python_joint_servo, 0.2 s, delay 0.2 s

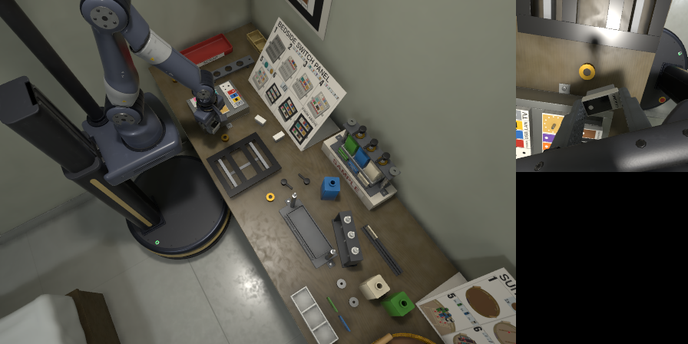R joints 24 21 126 -1 33 40, 298 -107 124, 0 -1 -100, -90 -44 1, 44. Torso joints 540. Base. Camera 132 -761 1122, 19 37 -91, 86 -51 -3
arm.servo_j([0.418, 0.367, 2.198, -0.014, 0.578, 0.704])
arm.gripper.move(0.044)
torso.move(0.540)
base.move(0.000, 0.000, 0.000)

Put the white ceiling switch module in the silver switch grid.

arm.servo_j([0.021, 0.394, 2.264, 0.002, 0.484, 1.460])
arm.gripper.move(0.034)
